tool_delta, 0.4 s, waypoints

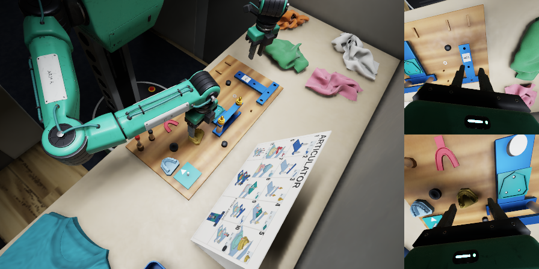R 45 740 452, 0 100 -1, 65 0 76, 77. L 258 661 746, 1 100 1, 87 -1 50, 33. Base. Camera 1612, 6 87 49, 100 -7 0

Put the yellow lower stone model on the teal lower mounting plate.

R498489500500500499500 L500500500 B500500500
